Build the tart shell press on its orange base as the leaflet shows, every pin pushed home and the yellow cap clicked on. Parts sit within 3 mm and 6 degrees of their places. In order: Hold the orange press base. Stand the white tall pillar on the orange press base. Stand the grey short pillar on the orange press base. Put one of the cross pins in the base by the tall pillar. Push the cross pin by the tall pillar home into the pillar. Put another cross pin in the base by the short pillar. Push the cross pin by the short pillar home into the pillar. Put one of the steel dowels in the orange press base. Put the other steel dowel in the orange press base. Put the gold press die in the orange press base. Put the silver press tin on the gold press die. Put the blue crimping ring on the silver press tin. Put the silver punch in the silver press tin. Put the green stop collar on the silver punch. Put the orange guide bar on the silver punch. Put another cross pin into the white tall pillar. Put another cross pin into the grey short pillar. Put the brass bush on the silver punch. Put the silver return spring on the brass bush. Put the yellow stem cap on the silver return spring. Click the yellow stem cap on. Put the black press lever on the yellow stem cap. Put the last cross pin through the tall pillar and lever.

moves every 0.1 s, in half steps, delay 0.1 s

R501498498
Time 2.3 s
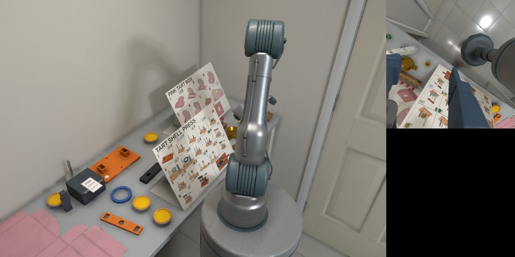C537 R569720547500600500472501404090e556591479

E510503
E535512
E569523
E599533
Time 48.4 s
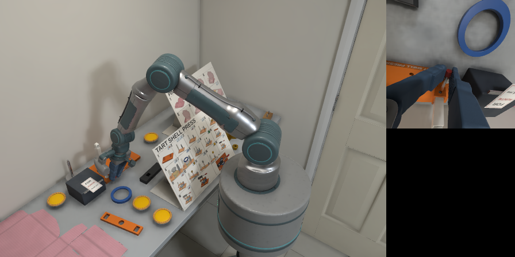C537 R413771519470595500443482420012e483630504

hold
R504498502
hold
hold
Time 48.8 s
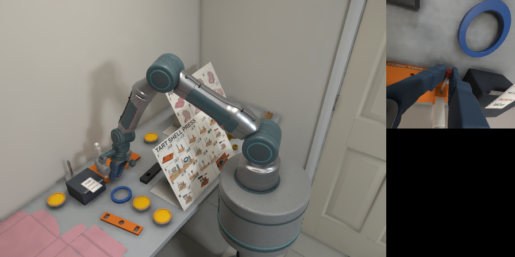C537 R414771520470595500443482420012e483630504

hold
R497498502501498502500
R492498506502498503500
R492498509
R492498509
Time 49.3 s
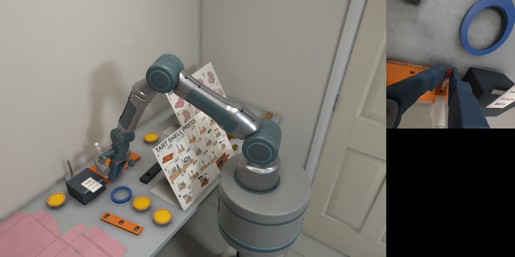C537 R412771521468595501444482419012e483631504

R492498509
R492498506
R497496502
hold
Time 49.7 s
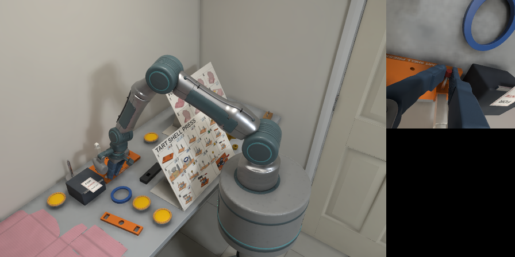C537 R410771522468595501444482419012e483632505

R503496500
R503498500
R500498500
R492498506
R484498512
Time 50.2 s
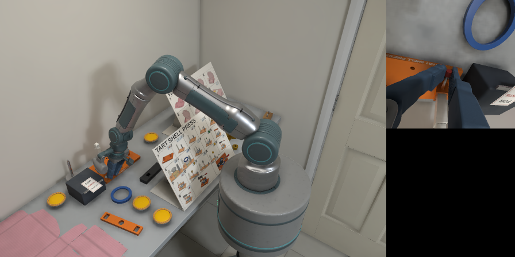C537 R410771523468595501444482419012e482633505

R481498517
R482498516500500500512
R490496510
R497496502501500502500
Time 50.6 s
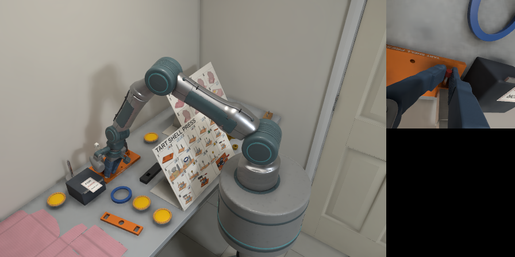C537 R406771526469595501444482419013e481635507

R502498499
hold
R500496497
R500496493
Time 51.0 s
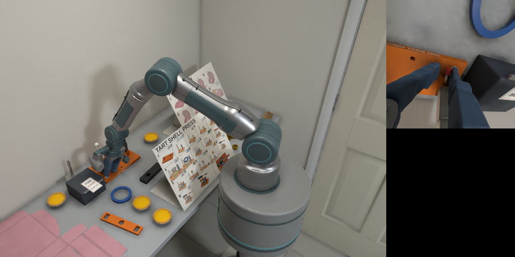C537 R405771526468595501444482419024e481635507

R512496486
R527498479
R535496476
R533496477
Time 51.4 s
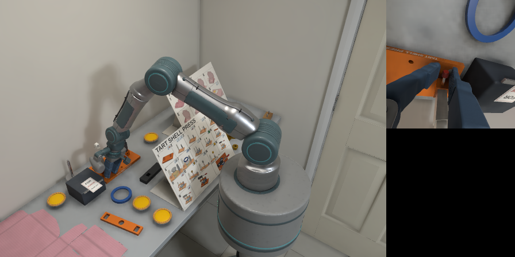C537 R407771523468595501444482419024e482634505

R524498492
R515496506
R514496515
R512496516
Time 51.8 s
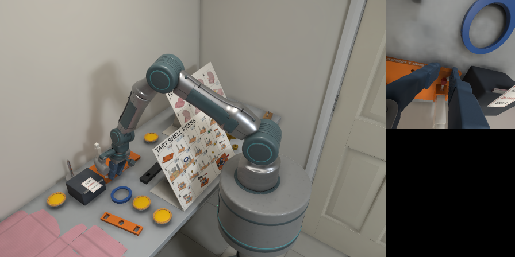C537 R412771522468595501444482419024e484631505

R503496513
R493496510
R486498511
R483500513
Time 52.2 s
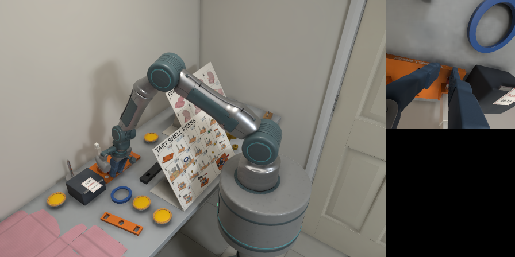C537 R412770525468595501444482419024e484631506

R484498512
R487496510
R495496506
hold
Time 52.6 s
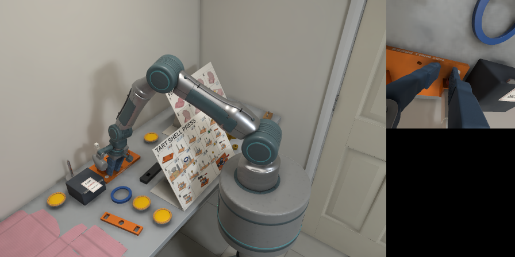C537 R409770527468595501444482419024e483633508

hold
hold
R510494500
R521486501
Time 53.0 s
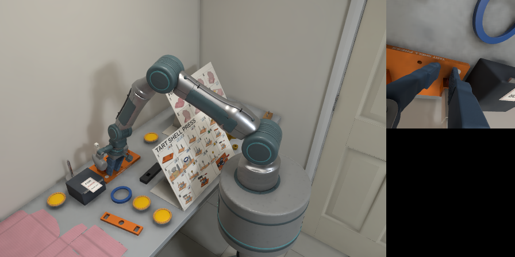C537 R409770527469595501444482419024e483633508

R542472516494506499500
R561458534485512497500
R577450549476520496500
R585446557471526496500
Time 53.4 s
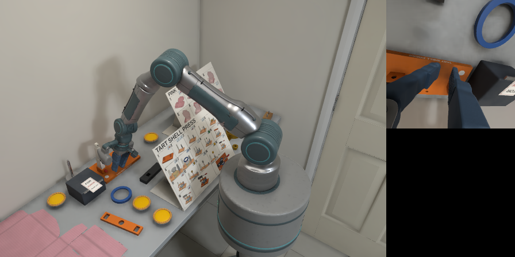C537 R416765531469595498441479422024e488627511

R587446561468530495500
R588446564469530495500
R587448565470528496500
R587450564471528496500
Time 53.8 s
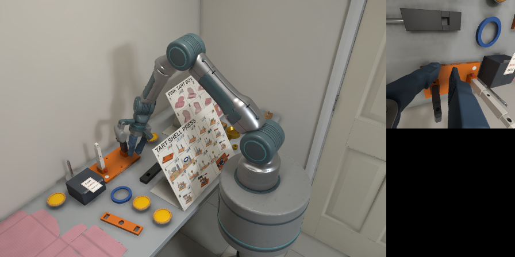C537 R435754544470594483426466443024e502618523

R588454566472528496500
R588454568474528496500
R587456568475526496500
R586456568475526497500
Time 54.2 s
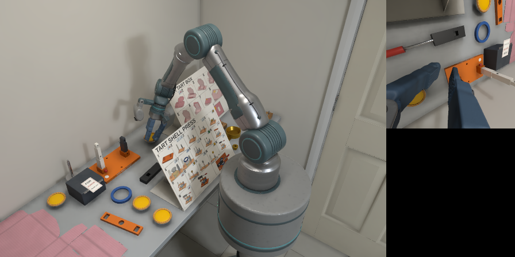C537 R453744559466589470415457468024e516614533

R586458569475528498500
R588462571475528500500
R588466569475528501500
R588468570475528502500
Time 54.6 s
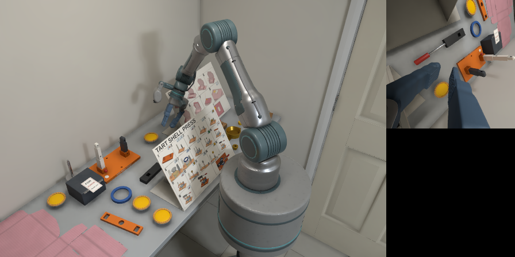C537 R472736575460583461411454495024e530614543

R589470570473528501500
R589474569474530500500
R590480570474530502500
R590484569472532505500
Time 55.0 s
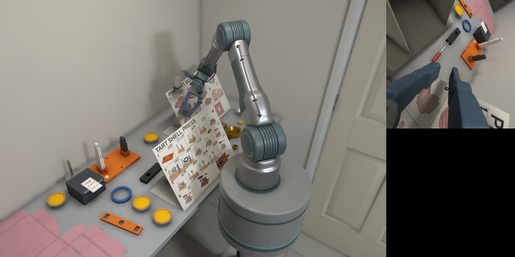C537 R491730591449574456414455523024e544618552

R592494568470534505500
R594502565468534507500
R594516561467534507500
R592530558467536507500
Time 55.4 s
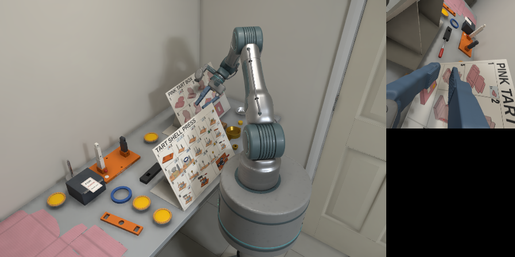C537 R511728606436562455425461553024e559628563

R589546550465538510500
R585560539466538511500
R578574530463538511500
R570582524463536512500
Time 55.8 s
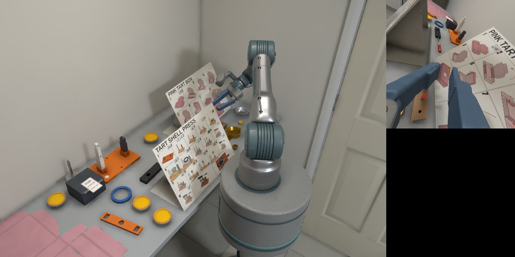C537 R530738618420545460446474580024e576646572

R559584516464534512500
R547578508467532512500
R529556502476524509500
R516532499487514505500
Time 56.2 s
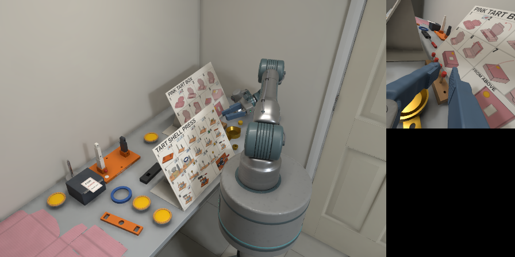C537 R544756622408528472470495595024e589669576

R504512499496506501500
hold
hold
hold
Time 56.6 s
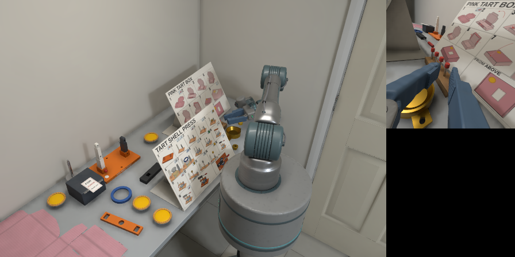C537 R546761623406524477476501597024e592674576

hold
hold
R501496496
R499496496
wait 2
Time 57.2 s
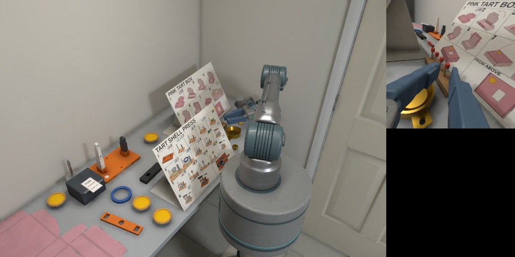C537 R545760622406524477476501597024e591674576

hold
R487500493
R473504491502502500500
R464506487
R462506486
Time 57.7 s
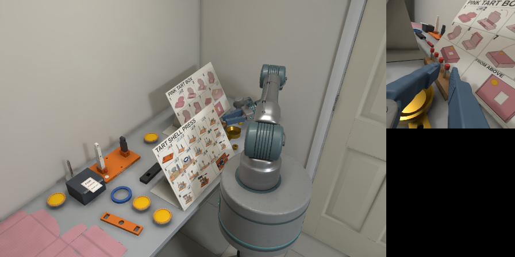C537 R543761622406524477477500597024e590673577

R470506487
R482502490502500498476
hold
R499498496500500500500
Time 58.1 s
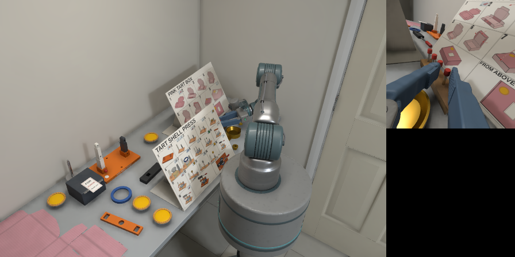C537 R536763619406525478477499597021e586671577

hold
R500496498
R500488498
R500476498
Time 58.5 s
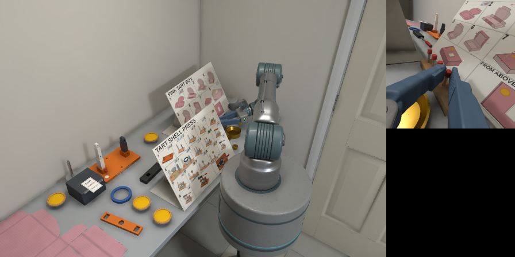C537 R536763619406525478477500597012e586671577

R503468497
R501464496502498500500
R497454493507492496500
R488440489513484491500
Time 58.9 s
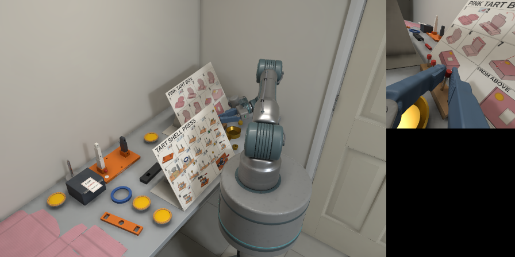C537 R536757619406525478477499597012e586667576

R468424477520476486500
R449418462528466482500
R433424448531460479500
R423436440532456480500
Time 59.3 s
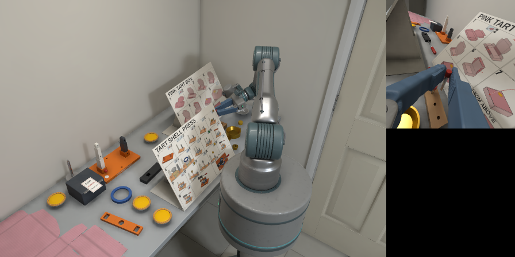C537 R529743615414538467460488591012e578648573

R417450436533454485500
R416462429533454487500
R417476424532452487500
R418486420533450490500
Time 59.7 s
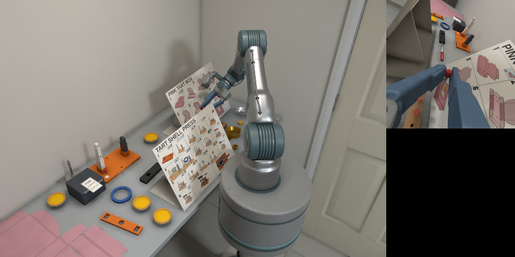C537 R511732601434558453431475568012e560628563

R417496418534450493500
R419506416534450495500
R421516418534450498500
R422524420534450499500
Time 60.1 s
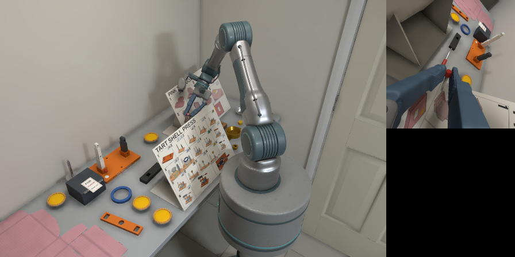C537 R493732584457575450410468530012e542617552

R422534422534452503500
R420540424536452504500
R420546432535454507500
R418552438537456509500
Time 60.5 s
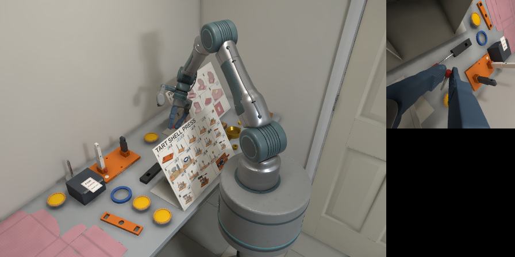C537 R475740567474587458407465486012e527614541

R416560445537460510500
R415562451537462511500
R415566459538462515500
R415568465537464516500
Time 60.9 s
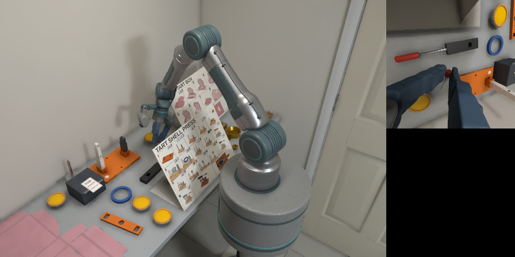C537 R457752555479594475420469448012e512616532

R419566473539468516500
R426560480537472516500
R449544487525482512500
R472524495514492507500
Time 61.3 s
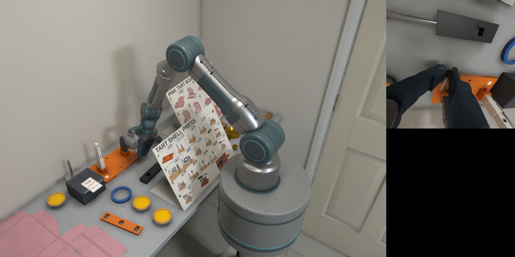C537 R439767549473596496440479423012e498624525

R487508500
R497500500502500503500
hold
hold
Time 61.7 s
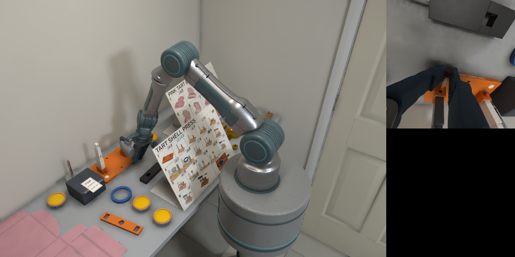C537 R435771549470595501444483419012e495627523

R498500501
R495502504501498502500
R492500506
R492498506501500502500
